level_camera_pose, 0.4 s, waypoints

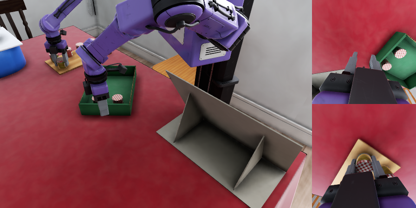R -500 614 1037, 0 100 0, -100 0 1, 45. L -187 528 588, 0 100 0, -35 0 94, 40. Base. Camera 649, 0 66 75, 100 0 0
R375654509500600500400500501045 L453632397500600500465500594040 B500500500

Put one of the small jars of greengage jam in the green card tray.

R375647509500600500400500501035
